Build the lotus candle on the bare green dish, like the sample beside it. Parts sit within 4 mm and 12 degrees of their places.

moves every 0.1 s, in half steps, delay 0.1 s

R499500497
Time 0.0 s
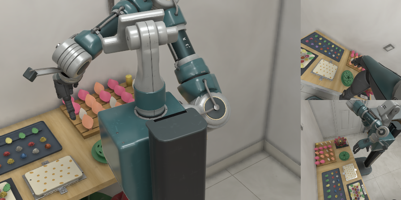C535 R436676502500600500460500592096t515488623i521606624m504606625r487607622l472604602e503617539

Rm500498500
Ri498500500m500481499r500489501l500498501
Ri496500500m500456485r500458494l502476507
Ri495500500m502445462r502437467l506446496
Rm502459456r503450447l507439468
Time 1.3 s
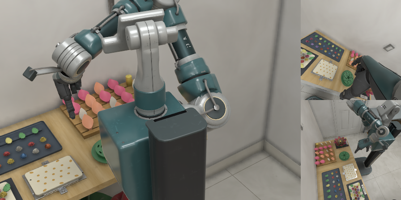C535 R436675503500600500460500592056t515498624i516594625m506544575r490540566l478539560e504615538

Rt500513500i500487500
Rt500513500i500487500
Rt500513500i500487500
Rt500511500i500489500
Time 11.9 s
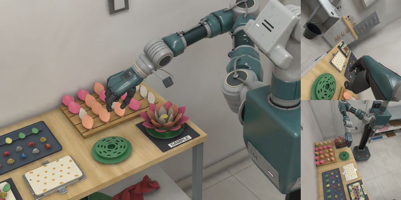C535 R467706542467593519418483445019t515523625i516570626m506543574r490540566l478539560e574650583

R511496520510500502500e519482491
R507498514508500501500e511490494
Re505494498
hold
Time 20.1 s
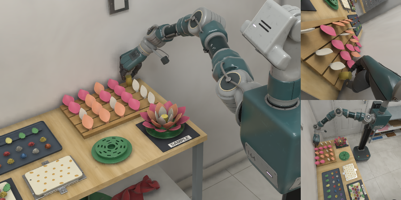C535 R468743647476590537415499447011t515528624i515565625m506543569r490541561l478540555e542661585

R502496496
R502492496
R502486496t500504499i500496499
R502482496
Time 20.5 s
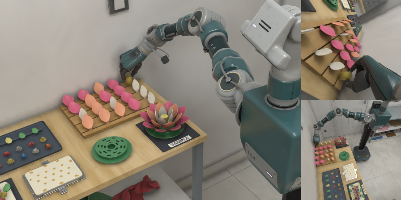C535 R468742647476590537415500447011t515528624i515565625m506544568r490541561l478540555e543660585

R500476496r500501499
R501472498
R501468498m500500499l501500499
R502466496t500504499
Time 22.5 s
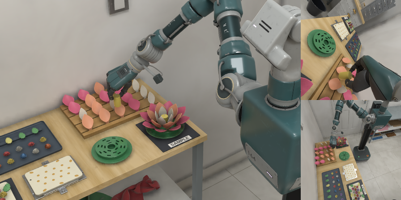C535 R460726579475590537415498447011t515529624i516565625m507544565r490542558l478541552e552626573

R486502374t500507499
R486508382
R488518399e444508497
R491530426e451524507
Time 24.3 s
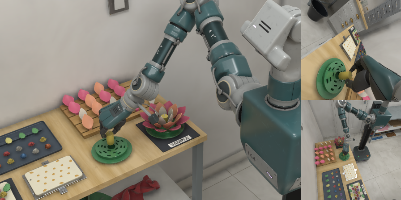C535 R456738547474590536415497447010t515529624i515565625m507544565r490542557l478541552e535635576

R503500499
hold
R503498499
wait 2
R500504500494500499500
R500508500488500497500
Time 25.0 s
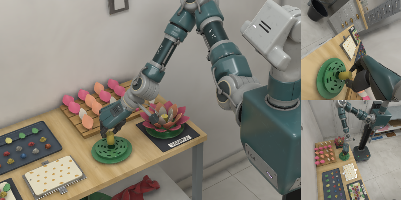C535 R456739547474590536415497447010t515529624i515565625m507544565r490542557l478541552e535635576

R500510500490500498500
R500508500
hold
hold
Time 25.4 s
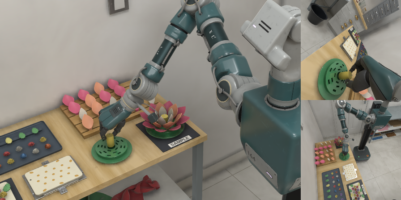C535 R455741548475592531415495447010t515529624i515565625m507544565r490542557l478541552e536637577

R503500497
hold
hold
hold
R503500497502500501500
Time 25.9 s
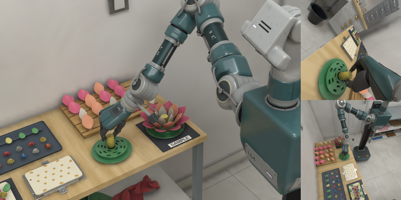C535 R456741547475592531415495447010t515529624i515565625m507544565r490542557l478541552e536638577

R504502495504500502500
R504508495
R502512496
R500508500
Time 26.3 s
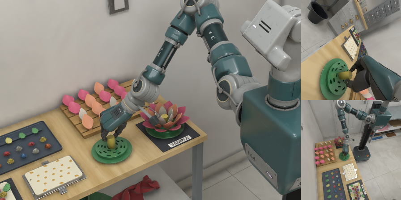C535 R456742547475591532415495447010t515529624i515565625m507544565r490542557l478541552e536639578

hold
hold
hold
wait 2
R503502499
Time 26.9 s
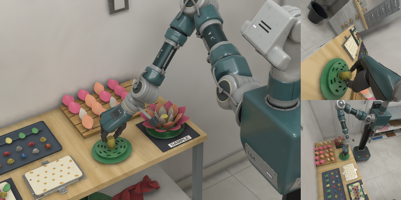C535 R456743547475591532415495447010t515529624i515565625m507544565r490542557l478541552e535640578

R503506499
R501508498
R501506498
R503504499
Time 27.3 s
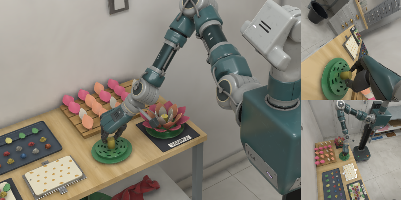C535 R456745547475591532415495447010t515529624i515565625m507544565r490542557l478541552e535641579

Rt500504499i501494499
Rt500501500i500498500
R501500498t500499500i500501500
Rt500499500i500501500
Rt500498500i500502500
Rt500497500i500502500
hold
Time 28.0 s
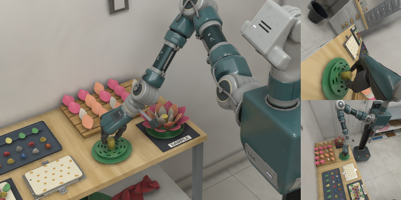C535 R456745547475591532415495447014t515527624i515568626m507544565r490542557l478541552e535642579

Rm500500502r500500502l500500502
Rt500499500m500500506r500500504l500500503
Rr500499503l500499503
Rr500500502l500499502
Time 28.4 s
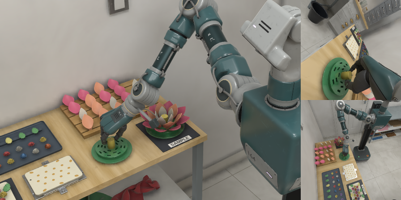C535 R456745547475591532415495447016t515525624i515569626m507544568r490542560l478541555e535642579

Rm500500502r500500502l500500502
Rm500500502r500500502l500500502
Rr500500502
R503496499m499500502r500500502l501500501
R503492499l501500501
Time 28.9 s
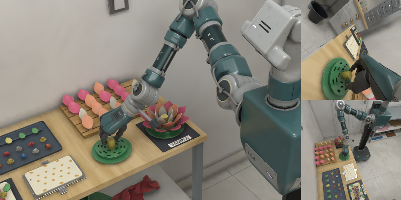C535 R456745547475591532415495447016t515525624i515569626m506544572r490542564l478540558e535642579

R501484498m500500502
R502476496r500499501
R502468496l500499501
R502464501r500499501
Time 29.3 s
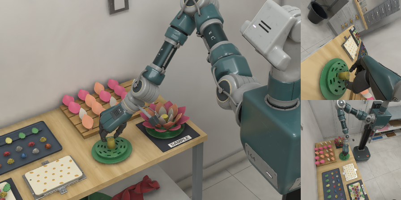C535 R456740547475591532415495447016t515525624i515569626m507544574r490541565l478540558e536637577

R502466505r500499501
R501472512501500503500t500497500i500502500
R500482535t500492500i500508500
R499492561504500502500t500488500i500511500
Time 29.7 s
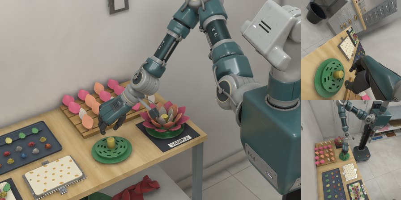C535 R456735549474591532415494447018t515524624i515570626m507544574r490540566l478539559e539633576

R498496593505500502500
R499498616507500503500
R500500629507500503500
R499500635507500503500
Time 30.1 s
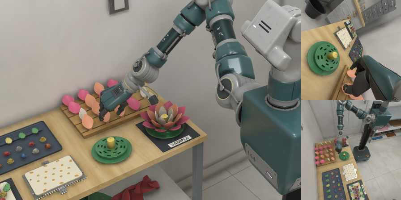C535 R455734571472589536415495447034t514513624i515580626m507544574r490540566l478539559e546633577

R499500637509500504500
R498500634509500504500
R498500634509500504500
R498500634509500504500e502558521
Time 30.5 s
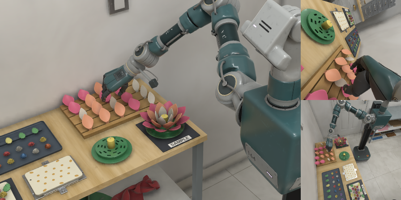C535 R455734606470586542416497446035t514513624i515580626m507544574r490540566l478539559e553644582

R497500632508502506500
R496500623507502505500
R498502600507500503500
R498504574
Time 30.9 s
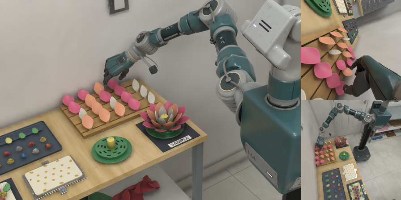C535 R454735632467583546416497446035t514513624i515580626m507544574r490540566l478539559e550655585

R499506543504500502500
R500506520
hold
hold
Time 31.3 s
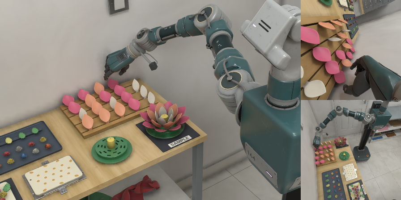C535 R454736639467582547416497446035t514513624i515580626m507544574r490540566l478539559e548659586

hold
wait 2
R501500498502500501500
R500500500
R497504503503502499500
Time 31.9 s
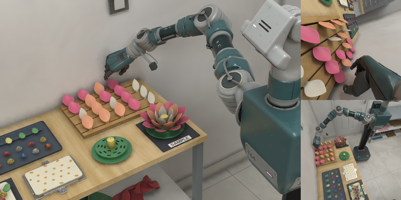C535 R454736639467581548416497446035t514513624i515580626m507544574r490540566l478539559e548660586

R496512505504502500500
R497524503504502500500
R498532504
R499532502502500501500
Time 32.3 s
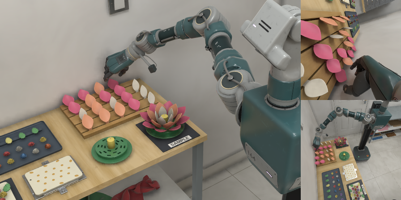C535 R453740640468580550415499447035t514513624i515580626m507544574r490540566l478539559e546663586

R499530497
R501520498
R502508496
R502502496
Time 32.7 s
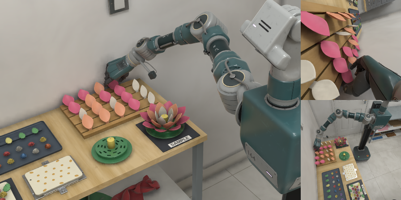C535 R453746641467580551415499447035t514513624i515580626m507544574r490540566l478539559e544666586

hold
hold
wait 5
R501496494
hold
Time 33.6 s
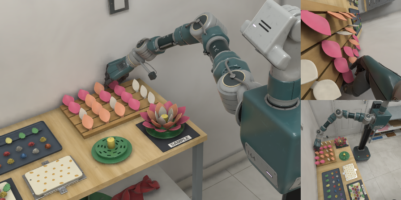C535 R453746641467580551415499447035t514513624i515580626m507544574r490540566l478539559e544666586

R502498496
hold
Rt500501500
Rt501506500i501495500m500500499r500500499l501500500
R500500496t500503500i500498500m500499500r500500501
Rt500505500i500495500r500500501
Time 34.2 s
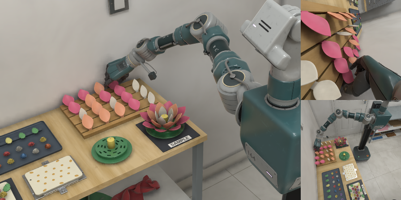C535 R453746641467580551415499447030t515515624i515578626m507544574r490540566l479539559e544666586

Rt500504500i500496500m500500501
Ri500495499m500500499r500500499
Rt501506500i501493499m500500497r500500497l500500498
R502498496504500502500t501506499
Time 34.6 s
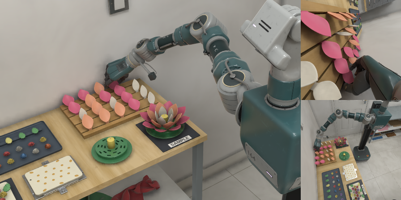C535 R453747641467580551415499447027t515517624i515576626m507543574r490540566l479539559e544666586

R502496495507500503500t500508499i500493499m500500497r500500497l501500497
R504492495507500503500m500500497r500500497
R504488495505500502500m500500497r500500497l501501498
R502490496i501493499m500500497r500500497l500500498
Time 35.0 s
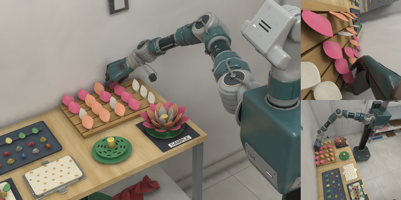C535 R453746640466577554415499447026t515518624i515575625m507543569r490540562l479539556e547666587

hold
Rm500500497r500501498l500500498
hold
hold
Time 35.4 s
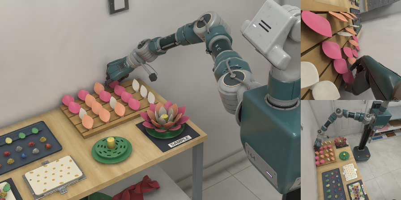C535 R453745640466577554415499447026t515518624i515575625m507543566r490540559l479540553e547665587

Rm500501499r500501498l500501499
R501496498
R501492498
R501486498
R502482496
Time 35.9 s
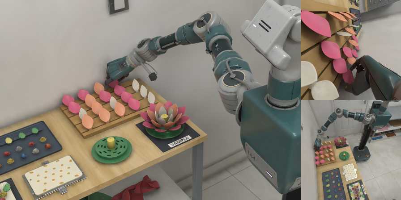C535 R453744640466577554415500447027t515518624i515575625m507544564r490541558l479541552e547665587

R502476496
R501470498
R501466498
R502462496
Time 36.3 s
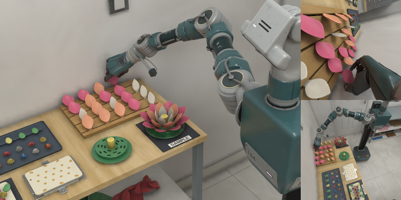C535 R453738640466577554415499447027t515518624i515575625m507544564r490541558l479541552e548661586

R502458496
R502458496
R501460494
R499468482500496500500
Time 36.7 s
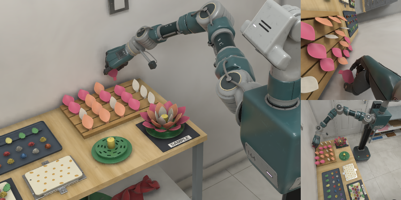C535 R453730640466577554415499447027t515518624i515575625m507544564r490541558l479541552e549656585

R499476467500490500500
R496486439502482501500e518496499
R492492414502476501500e522498501
R489496390501470503500
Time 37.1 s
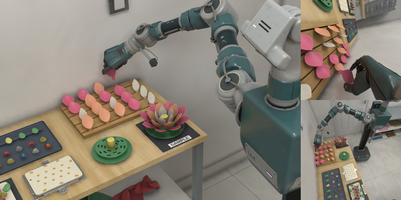C535 R452726628459576550422500437027t515518624i515575625m507544564r490541558l479541552e554651585

R489498377501466503500
R487500370504462502500
R487498370504462502500
R485498371501462503500
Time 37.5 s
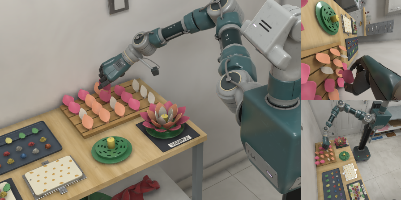C535 R448726600446574540442501419027t515518624i515575625m507544564r490541558l479541552e557649584

R487500372501462503500
R487500372501462503500
R487500372501464503500
R487500376501464503500
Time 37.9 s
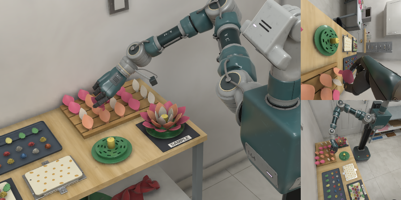C535 R445726575436573526463501407027t515518624i515575625m507544564r490541558l479541552e555650584

R487504385501466503500e468518503
R489512406501472503500e463526504
R492520429499478502500e468526503
R497518457500488500500e475522502
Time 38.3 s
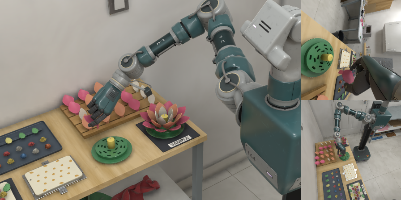C535 R442729551431571510487502401027t515518624i515575625m507544564r490541558l479541552e547653585

R501512478500494500500e490512502
R501504492e493510501
hold
R501498498
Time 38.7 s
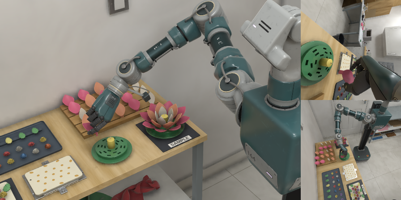C535 R442730548430571508490501401027t515518624i515575625m507544564r490541558l479541552e545655585

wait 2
R501500498
R500504500
R499512502498500499500
R497522501
R498530499498502499500
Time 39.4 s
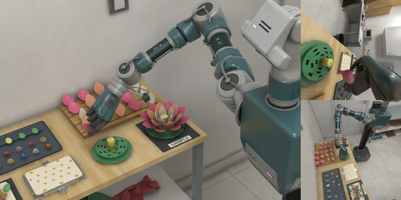C535 R441732548431572508490501401027t515518624i515575625m507544564r490541558l479541552e545656585

R498534499498502499500
R500532500
R501526498
R503516497
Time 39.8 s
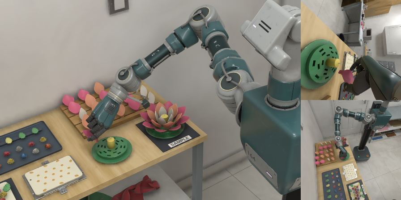C535 R441740549431572507489500401027t515518624i515575625m507544564r490541558l479541552e542661585

R503508497
hold
hold
hold
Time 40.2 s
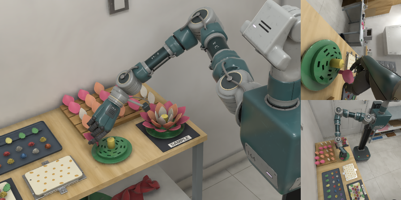C535 R441742548431572508489500401027t515518624i515575625m507544564r490541558l479541552e542661585

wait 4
R500498500
hold
hold
R503500499
hold
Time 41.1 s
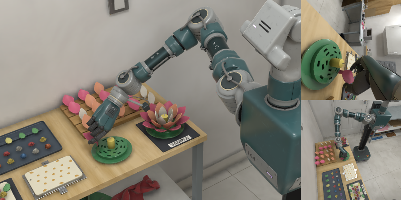C535 R441742549431572508489500401027t515518624i515575625m507544564r490541558l479541552e542661585

hold
R503500497501500503500
R504502495503500503500
R504506495
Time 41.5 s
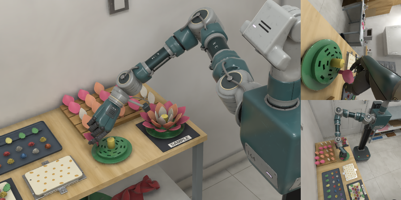C535 R441742549430571508489501401027t515518624i515575625m507544564r490541558l479541552e542662586

R503510497
hold
hold
hold
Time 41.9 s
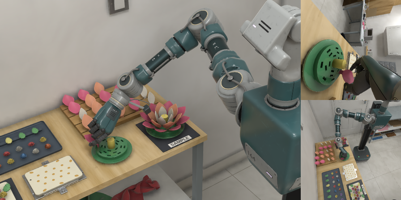C535 R441744548430571508489501401027t515518624i515575625m507544564r490541558l479541552e542662586

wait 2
R501500498
R501504498
R501508498
R503508499
R503504499
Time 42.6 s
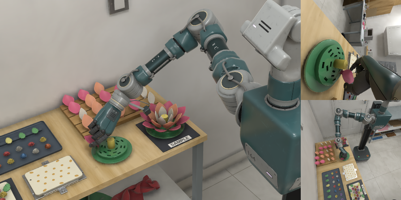C535 R441745548430571508489501401027t515518624i515575625m507544564r490541558l479541552e541663586

R501502498
R501502498t500504500i500496500
Rt500501500i500499500
Rt500499500i500501500
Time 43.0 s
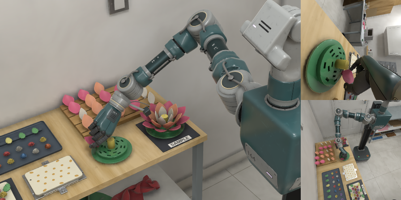C535 R441746548430571508489501401027t515517625i515575626m507544564r490541558l479541552e541664586

Rt500498500i500502500
Rt500498500i500502500
Rt500497500i500503500
Rm500500502r500500502l500500502
Rm500499506l501498503
